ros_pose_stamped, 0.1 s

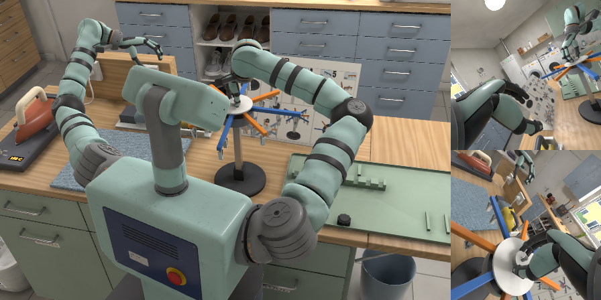R 451 91 1197, 0 0 -100, 70 71 0, 26, tips 13 20 104, 20 58 105, 5 59 105. L 516 428 1215, 4 -54 -84, -64 64 -43, 48, tips 13 -9 104, 18 -70 105, 3 -70 105. Base. Camera -454 -434 1879, 65 41 -64, 48 -87 -7
right_pose: {position: {x: 0.4514, y: 0.0908, z: 1.1973}, orientation: {x: 0.380, y: 0.925, z: 0.000, w: 0.002}}
right_gripper: {position: 0.0256}
right_thumb: {thumb_x: 0.0126, thumb_y: 0.0203, thumb_z: 0.1044}
right_index: {index_x: 0.0201, index_y: 0.0578, index_z: 0.1051}
right_middle: {middle_x: 0.0055, middle_y: 0.0591, middle_z: 0.1052}
left_pose: {position: {x: 0.5159, y: 0.4276, z: 1.2149}, orientation: {x: 0.331, y: -0.901, z: 0.270, w: 0.079}}
left_gripper: {position: 0.0478}
left_thumb: {thumb_x: 0.0127, thumb_y: -0.0094, thumb_z: 0.1043}
left_index: {index_x: 0.0178, index_y: -0.0697, index_z: 0.1052}
left_middle: {middle_x: 0.0034, middle_y: -0.0698, middle_z: 0.1053}
base: {forward: 0.0000, left: 0.0000, turn_left: 0.000}

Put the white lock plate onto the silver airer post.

right_pose: {position: {x: 0.4507, y: 0.0913, z: 1.1968}, orientation: {x: 0.380, y: 0.925, z: 0.000, w: 0.002}}
right_gripper: {position: 0.0272}
right_thumb: {thumb_x: 0.0127, thumb_y: 0.0201, thumb_z: 0.1042}
right_index: {index_x: 0.0202, index_y: 0.0594, index_z: 0.1051}
right_middle: {middle_x: 0.0055, middle_y: 0.0606, middle_z: 0.1052}
left_pose: {position: {x: 0.5158, y: 0.4277, z: 1.2149}, orientation: {x: 0.331, y: -0.901, z: 0.270, w: 0.079}}
left_gripper: {position: 0.0479}
left_thumb: {thumb_x: 0.0129, thumb_y: -0.0091, thumb_z: 0.1044}
left_index: {index_x: 0.0177, index_y: -0.0698, index_z: 0.1051}
left_middle: {middle_x: 0.0034, middle_y: -0.0700, middle_z: 0.1058}
